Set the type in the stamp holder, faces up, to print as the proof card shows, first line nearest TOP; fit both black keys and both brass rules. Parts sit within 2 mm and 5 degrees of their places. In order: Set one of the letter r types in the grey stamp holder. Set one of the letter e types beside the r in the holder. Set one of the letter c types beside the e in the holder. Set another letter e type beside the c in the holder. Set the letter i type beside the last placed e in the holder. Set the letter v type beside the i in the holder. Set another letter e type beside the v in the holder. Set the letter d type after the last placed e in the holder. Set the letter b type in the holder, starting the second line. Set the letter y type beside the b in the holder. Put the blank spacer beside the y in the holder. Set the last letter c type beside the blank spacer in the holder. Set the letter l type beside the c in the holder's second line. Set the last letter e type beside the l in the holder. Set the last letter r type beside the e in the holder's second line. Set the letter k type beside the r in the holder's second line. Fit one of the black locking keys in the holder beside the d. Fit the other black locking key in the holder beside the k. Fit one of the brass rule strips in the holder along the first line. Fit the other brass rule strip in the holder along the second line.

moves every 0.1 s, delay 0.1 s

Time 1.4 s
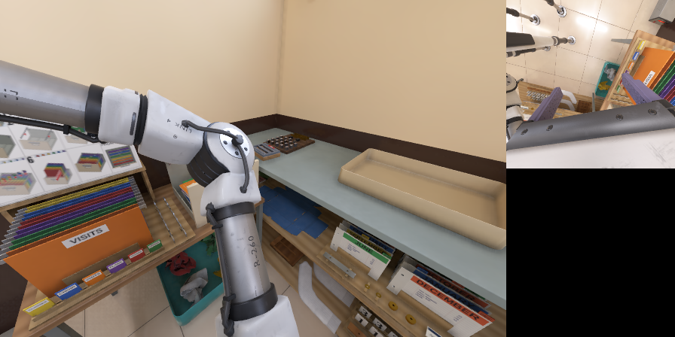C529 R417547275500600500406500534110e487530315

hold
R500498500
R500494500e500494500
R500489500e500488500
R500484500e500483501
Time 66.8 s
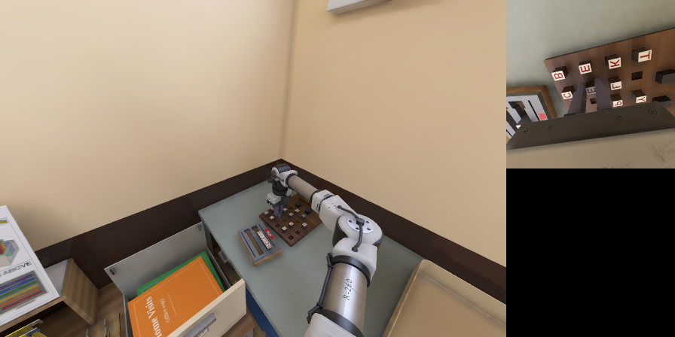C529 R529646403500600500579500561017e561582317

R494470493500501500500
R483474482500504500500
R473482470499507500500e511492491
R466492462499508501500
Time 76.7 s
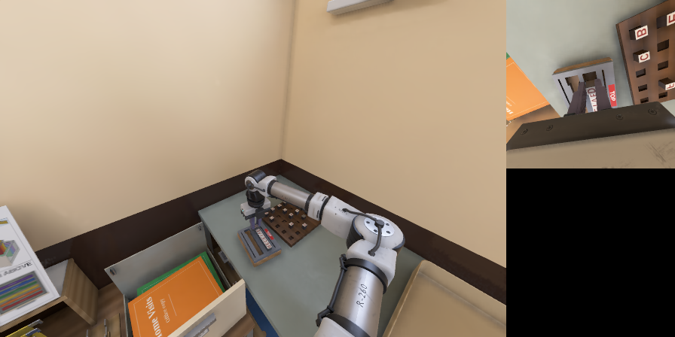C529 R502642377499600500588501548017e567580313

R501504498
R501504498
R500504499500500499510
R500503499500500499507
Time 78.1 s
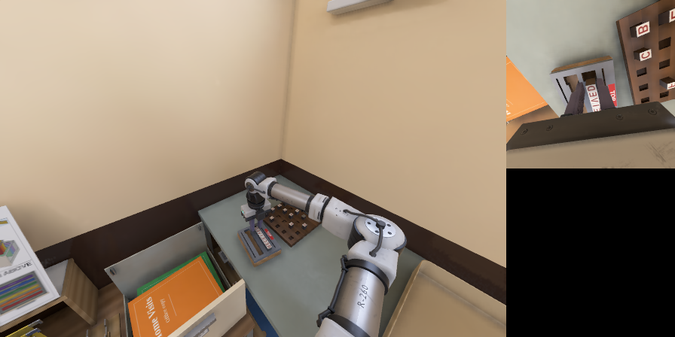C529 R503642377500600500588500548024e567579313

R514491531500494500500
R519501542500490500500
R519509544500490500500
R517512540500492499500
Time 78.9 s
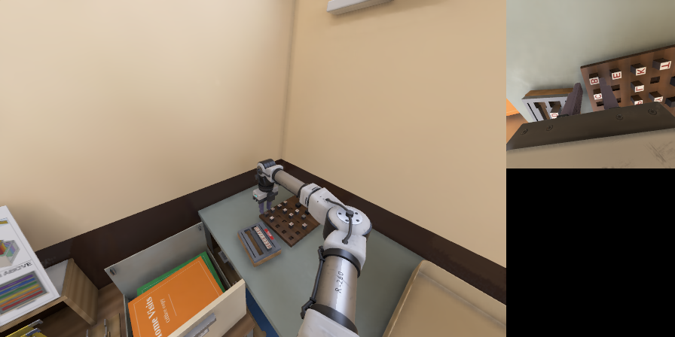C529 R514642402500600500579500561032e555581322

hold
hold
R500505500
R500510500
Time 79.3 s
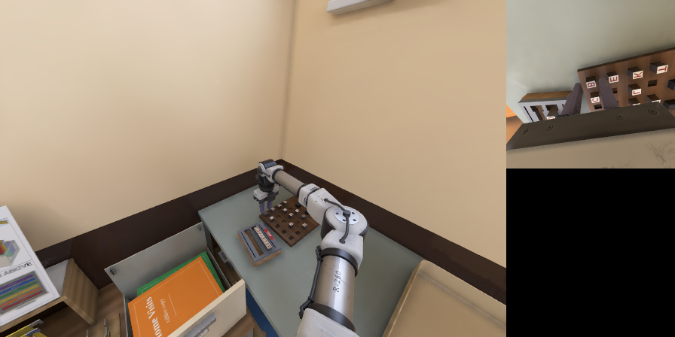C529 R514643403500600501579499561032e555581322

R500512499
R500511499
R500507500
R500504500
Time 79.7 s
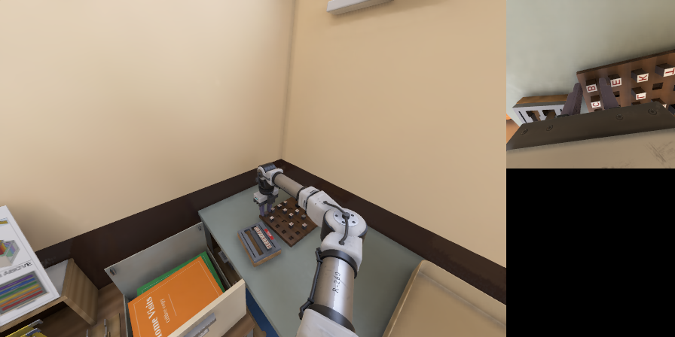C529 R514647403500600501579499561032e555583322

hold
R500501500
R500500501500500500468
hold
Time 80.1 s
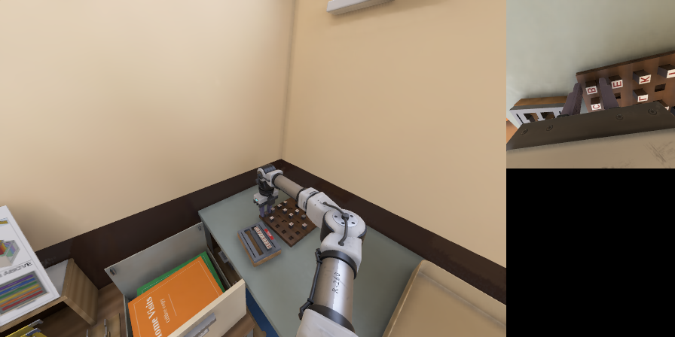C529 R514649403500600501579499561032e555584322

hold
hold
hold
hold
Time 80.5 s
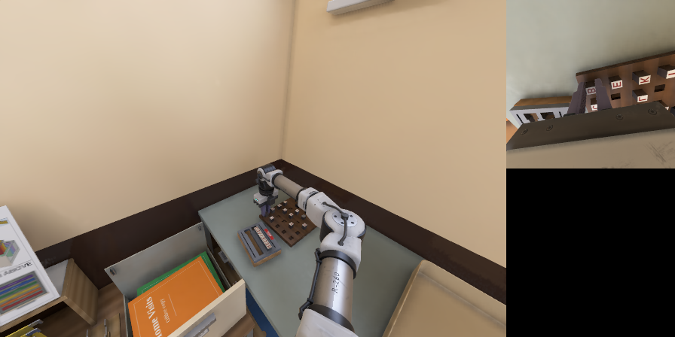C529 R514649403500600501579499561018e554584322

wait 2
R500493500
R500485499
R499474496
R498469490
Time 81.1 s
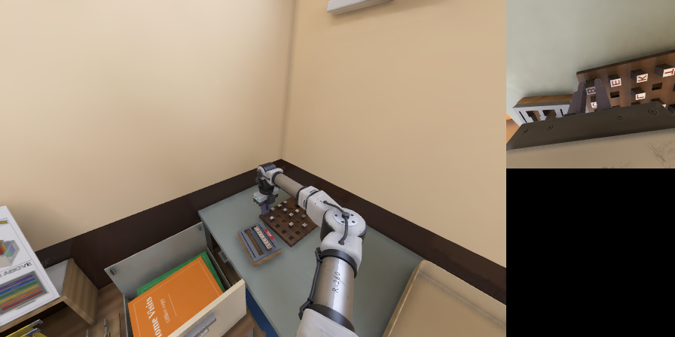C529 R514646403500600501579499561017e555582322

R496473473500502501500
R493482457500504501500e529494479
R492492447499506501500e532496474
R490499444499507501500e529496474
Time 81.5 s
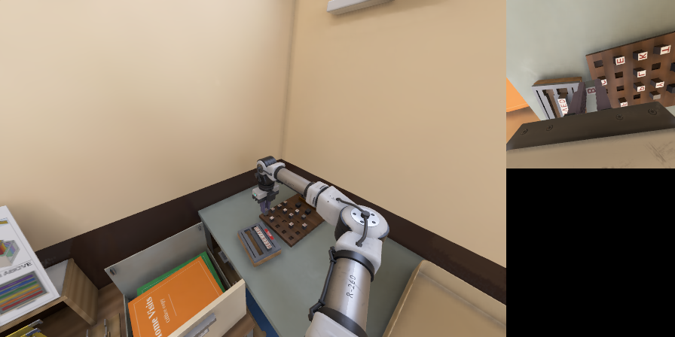C529 R512635390500600501582499558017e566577313

R490502443499508501500e527499474
R490502444500507501500
R491503448500505501500
R492504453499503500500
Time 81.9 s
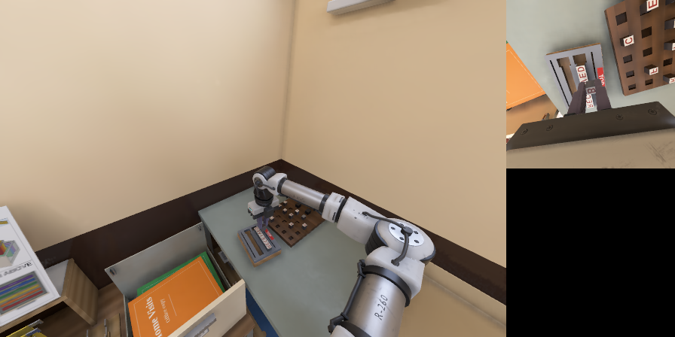C529 R508635366499600502587500549017e577576302

R493505462
R495505472
R497503485
R499501495
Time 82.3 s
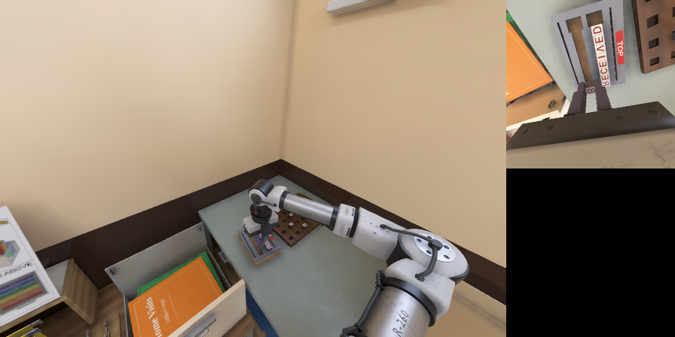C529 R506637352500600501588500548017e580576298

hold
hold
R500502500
R500504500499501500500
R501506500
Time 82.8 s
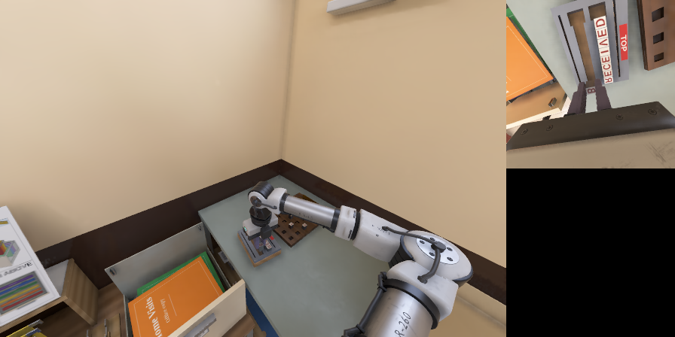C529 R506637351499600501588500548017e580576298

R501506500
R500506500
R500505500
R500506500
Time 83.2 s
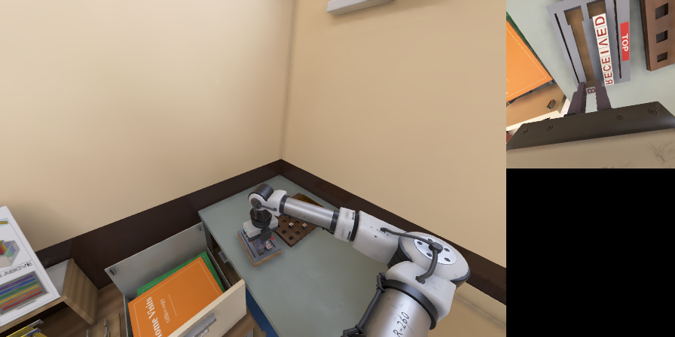C529 R506640351499600500588501547017e580577298

R500506500
R500506500
R500506499
R501505498
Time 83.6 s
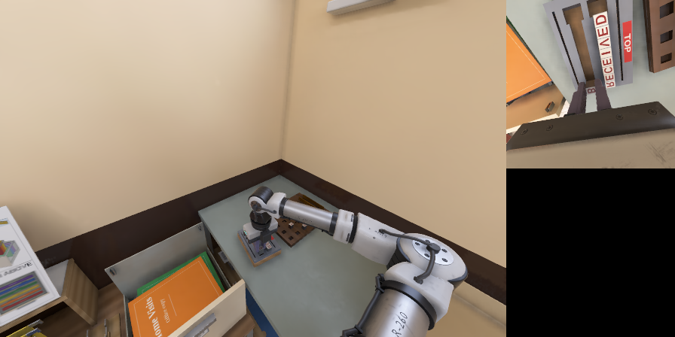C529 R506642351499600500588501547017e580578298

R501505498
R501505498
R500504498
R500504498499500499510
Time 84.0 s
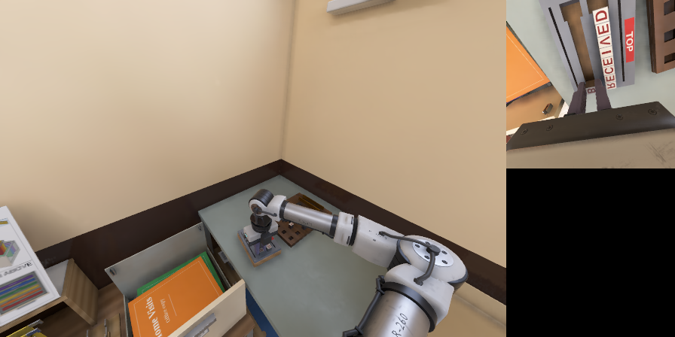C529 R506644351499600500588501547017e580579298

R500503499499500499507
hold
hold
hold
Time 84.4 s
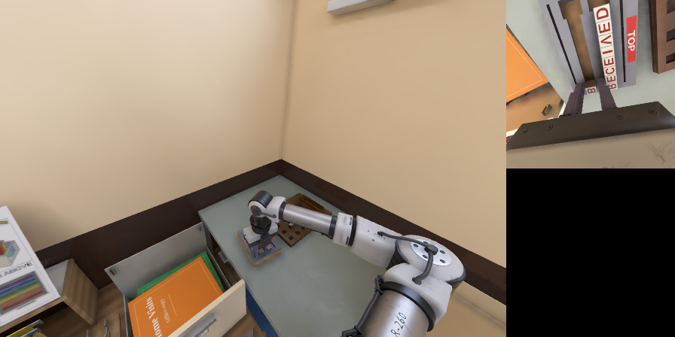C529 R506645351500600500588500547027e580579298

hold
hold
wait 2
R500493500
R501486501
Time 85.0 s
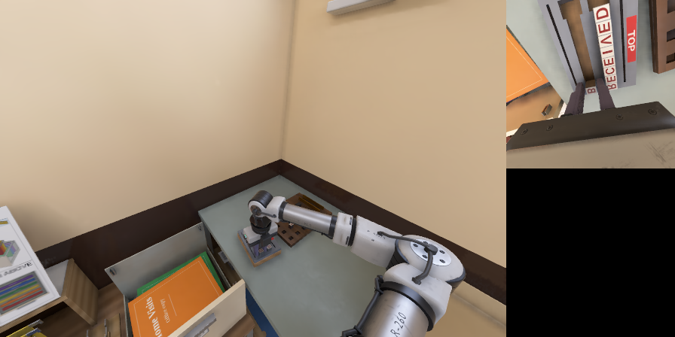C529 R506645351500600499588500547024e580579298

R506480506
R512480513500500500508
R521487525500499500500
R529496535500498500500
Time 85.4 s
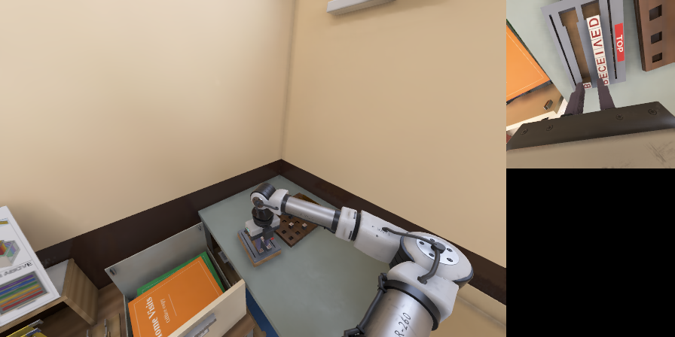C529 R510637355500600500588500547024e580575298

R533502540500497500500
R533503541500496500500e496507506
R534503541500495500500e494509509
R534503541501494500500
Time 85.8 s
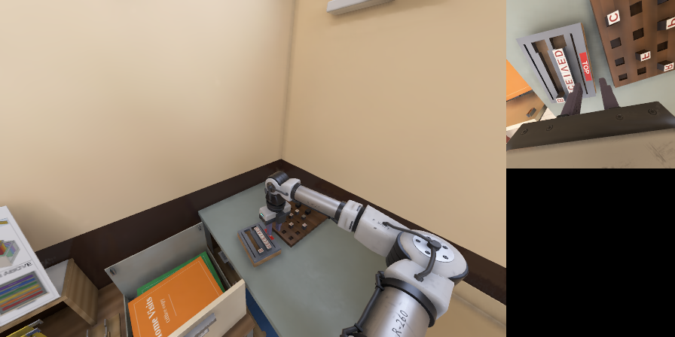C529 R523637372500600499586501551032e578577300

R533502541501494499500
R533503540501495499500
R533503541501495500500
R533504540501496500500
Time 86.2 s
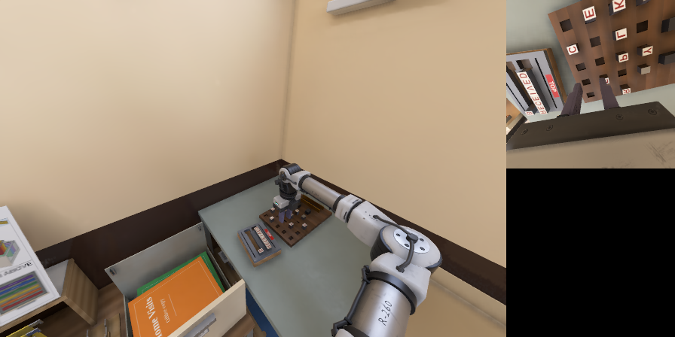C529 R536638387500600499582500557032e575579305

R530506537501497499500
R526508533
R520509526
R515509518
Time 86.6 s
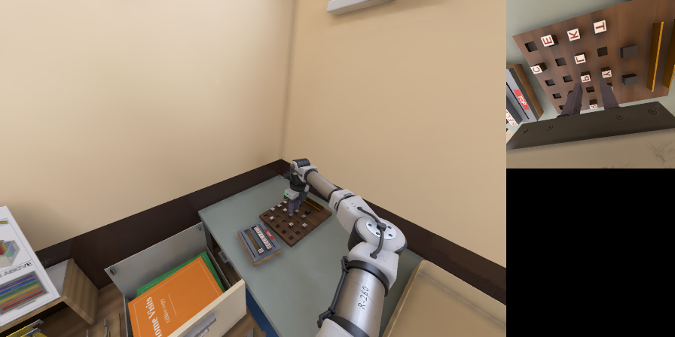C529 R549641404500600500579500561032e564581315

R508506510
hold
hold
hold
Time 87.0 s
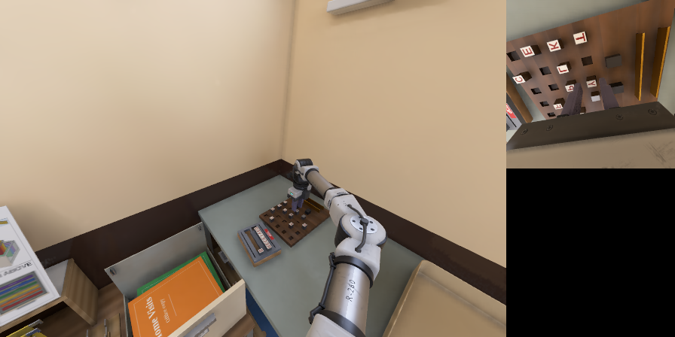C529 R552643407500600500579500561032e562582317

R500505501
R500510501
R500512501
R500510501
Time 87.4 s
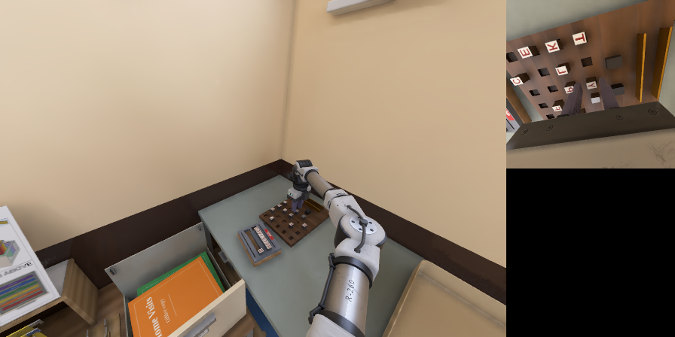C529 R552645408500600501579500561032e562583317

R499507500
R500504500
R500502500
hold
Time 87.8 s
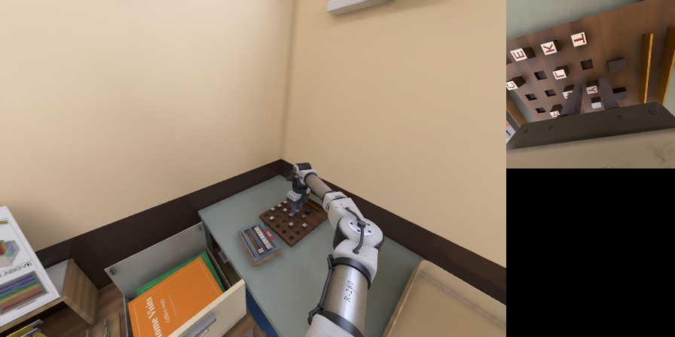C529 R552648408500600501579499561032e562585317

R500500500500500500468
hold
hold
hold
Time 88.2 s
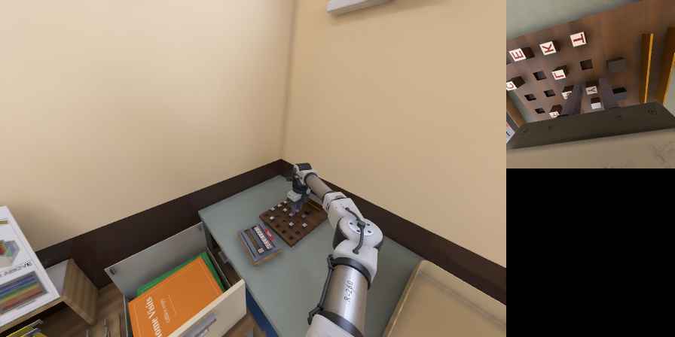C529 R552649408500600501579499561018e561585317

hold
hold
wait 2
R500493500
R499485500
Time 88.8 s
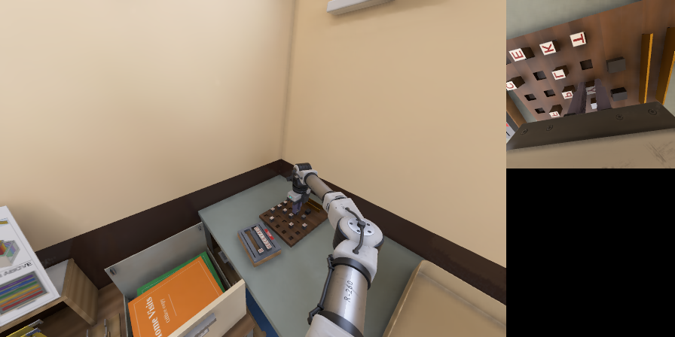C529 R552648408500600501579500561017e561585317

R498475498
R494471493
R484473482
R473482470500502500500
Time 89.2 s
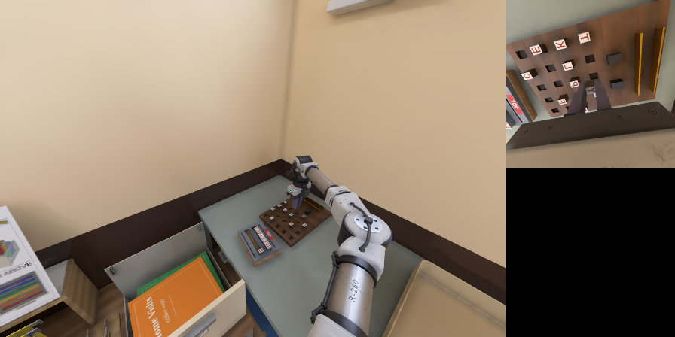C529 R550638406500600501579499561017e563580316

R466491463499503501500
R464498461499504501500
R463501460499505501500
R463501460499506501500
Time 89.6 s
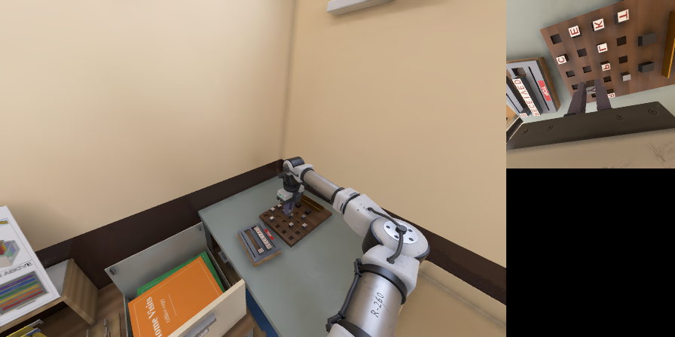C529 R535635388500600501583499556017e574576306

R463501460499506501500
R463501460499505501500e509500489
R463501460500505501500e507501491
R463502461500504501500e504502495
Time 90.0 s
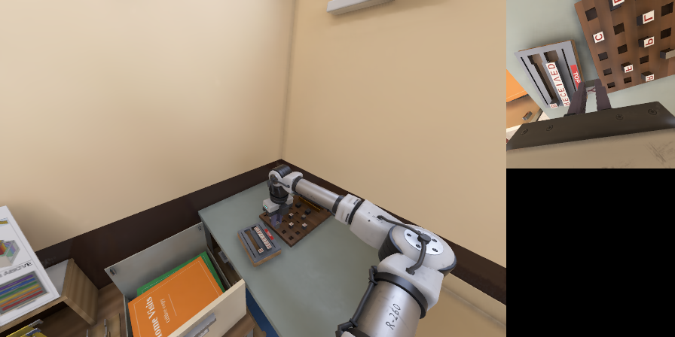C529 R519635371500600501587500550017e578575301

R465503464499503501500
R469503467
R476504474
R483504481
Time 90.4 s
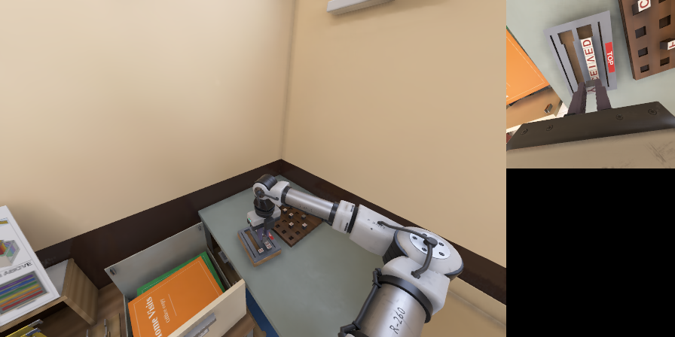C529 R508636358499600500588501547017e578575300

R490503490
R496501497500500500500
hold
hold
hold
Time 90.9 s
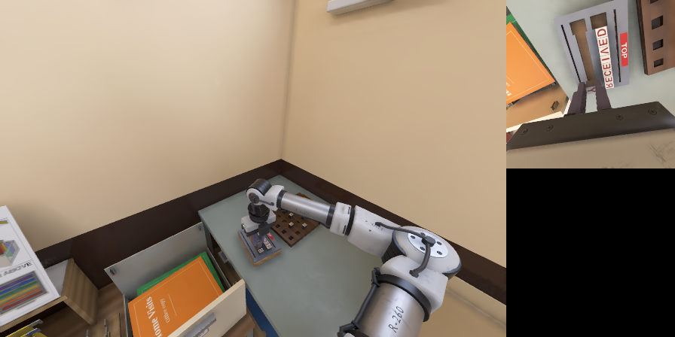C529 R504637354499600500588501547017e578575301

R500501500
R500503500
R500505500
R501506500499500499500
R501506500
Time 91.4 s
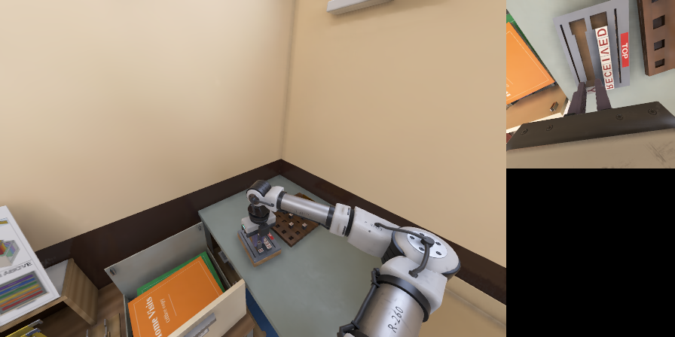C529 R504638354499600500588501547017e578576301

R500505500
R500505500
R500506500
R500506500
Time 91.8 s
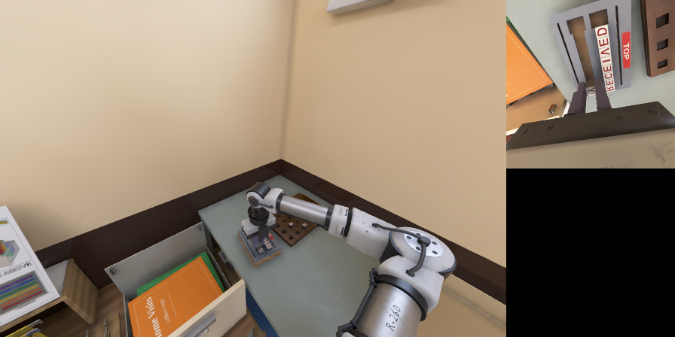C529 R505641354500600499588500547017e578577301

R500506500
R500505499
R501505498
R501505497
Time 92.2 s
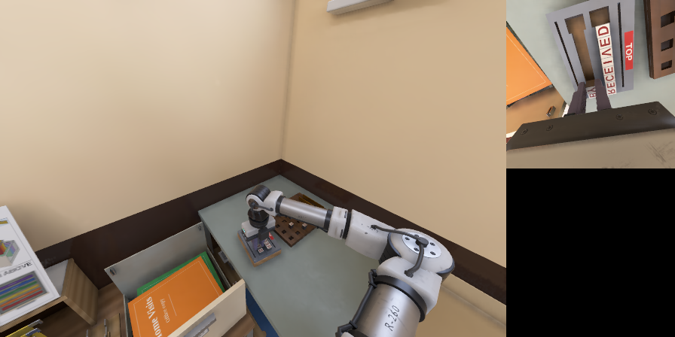C529 R505643354500600499588500547017e578578301

R501504498
R501504498500500500510
R501503499500500500507
hold
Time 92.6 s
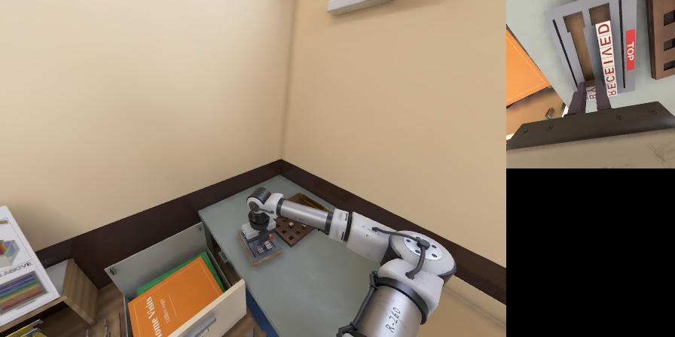C529 R505645354500600500588500547017e578579300

hold
hold
hold
R500493500
R501486500
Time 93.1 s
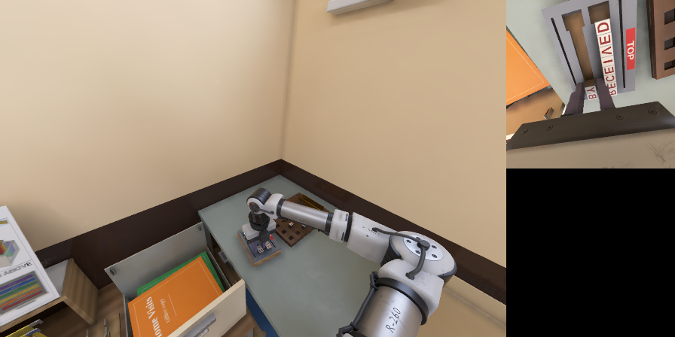C529 R505645354500600500588500547024e578579300

R506481505
R513480511500500500508
R524487521
R534496528500498500500
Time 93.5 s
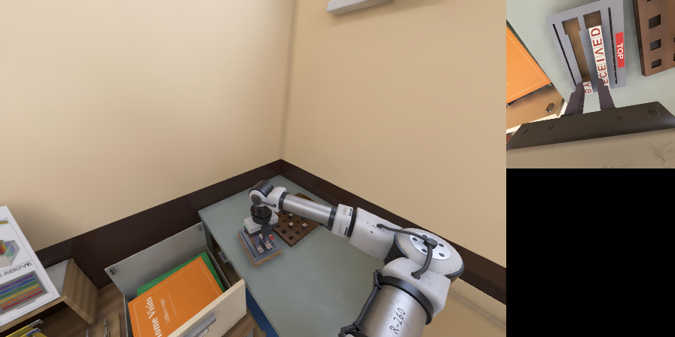C529 R508638356500600500588500547024e579575299

R539502532500497500500
R540503533500496500500
R540503533500495499500
R539503533500494499500
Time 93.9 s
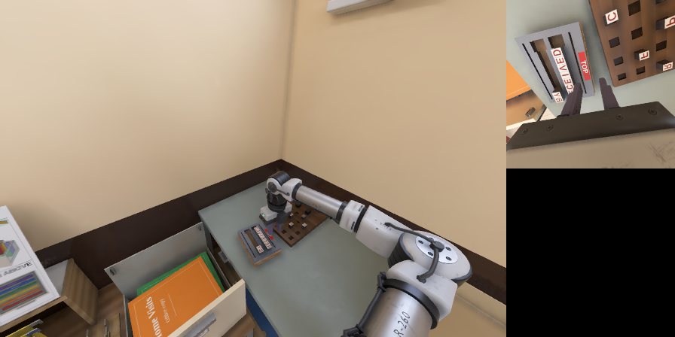C529 R523637369499600499586501551032e580576298

R539503533501494499500
R539503533501495500500
R539503533501495500500
R539504533501496499500
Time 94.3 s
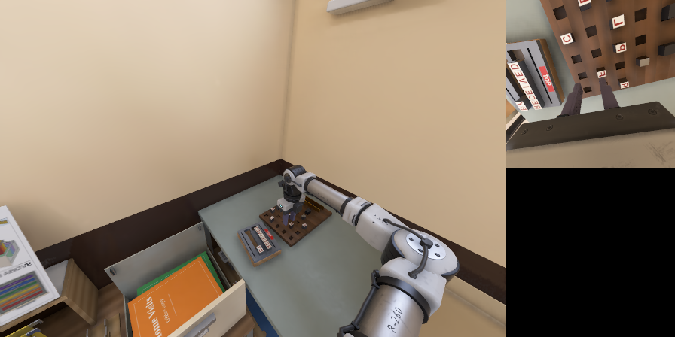C529 R541639385499600500581501558032e577578302

R535507530
R530509526
R523510520500499500500
R516510514
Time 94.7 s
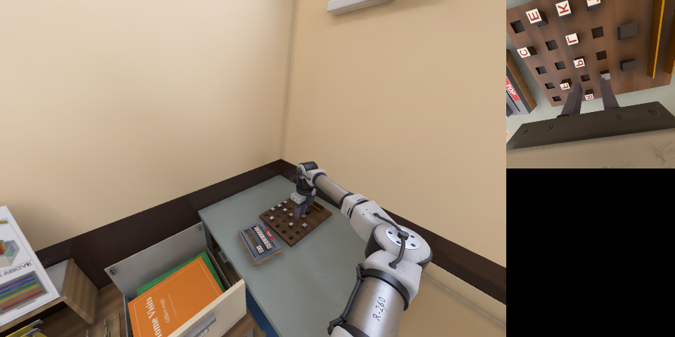C529 R556642397500600500580500561032e572581308

R508507507
hold
hold
hold
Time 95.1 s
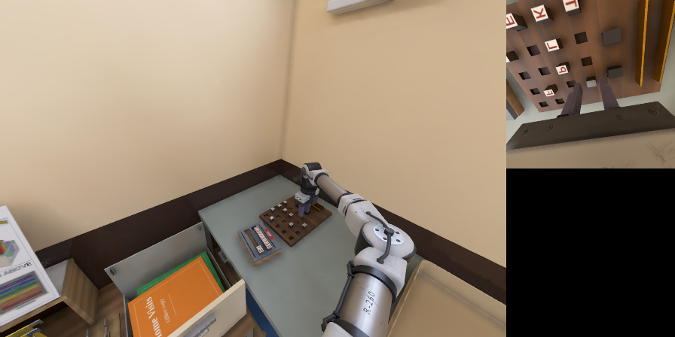C529 R559644400500600500579500561032e570582310

R500505501
R500510501
R499511501
R500509501
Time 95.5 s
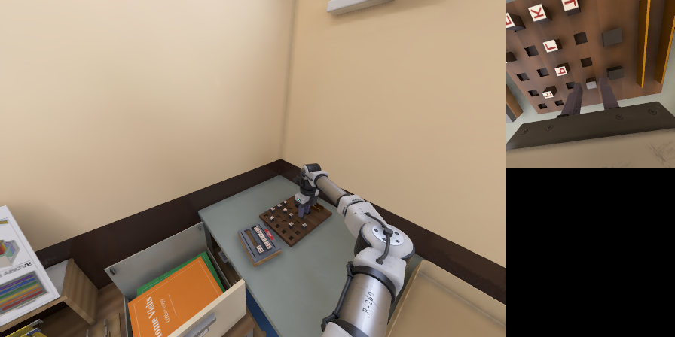C529 R559647400500600500579500561032e570583310

R500506501
R500504500
hold
hold
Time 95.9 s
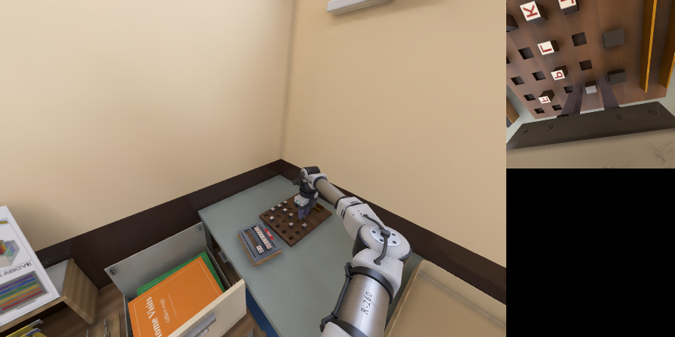C529 R559649400500600500579500561032e570584310

R500500500500500500468
hold
hold
hold
hold
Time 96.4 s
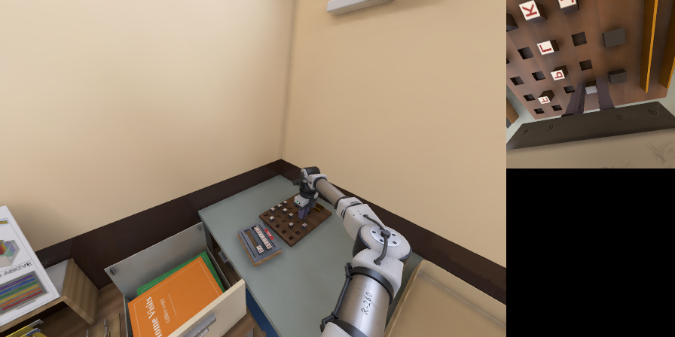C529 R559649400500600500579500561018e570584310

hold
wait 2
R499493500
R499485500
R498475498
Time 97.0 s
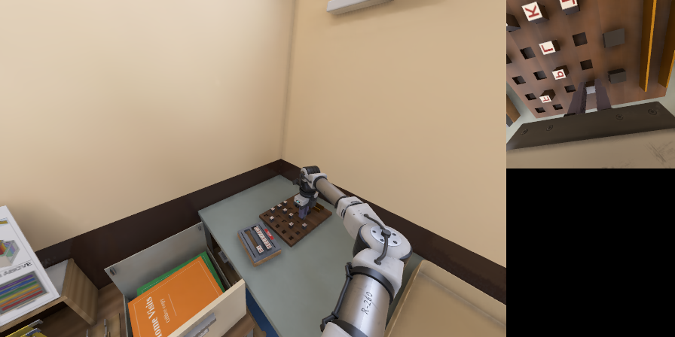C529 R558646400500600500579500561017e570583310

R494470495
R481474486500501500500e509490490
R468482476500502500500
R461491471500503500500
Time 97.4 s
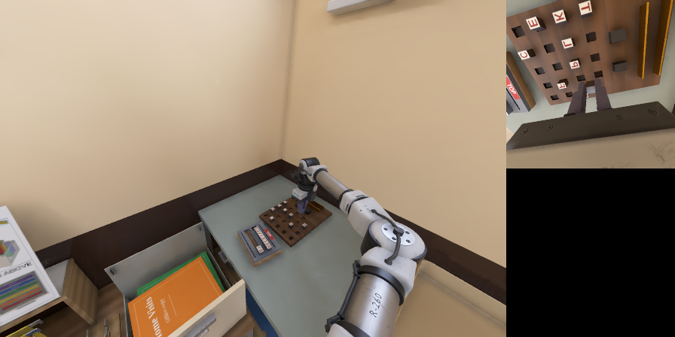C529 R553637396500600501580499560017e572579308

R459497469499504501500
R457501468499505501500
R457502468499506501500
R457501468499506501500
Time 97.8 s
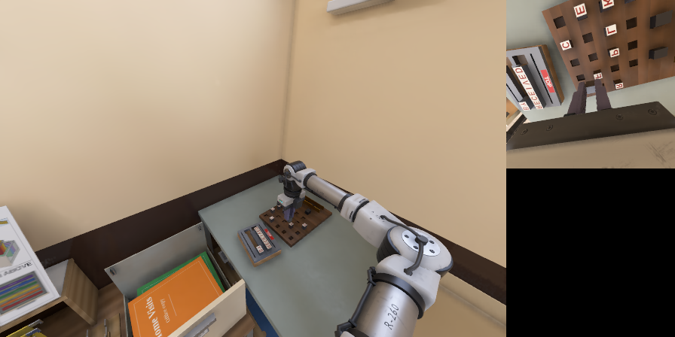C529 R533635381500600500584500554017e578577301

R457501468499505501500
R458501469500505500500
R458502469500504500500
R461503471
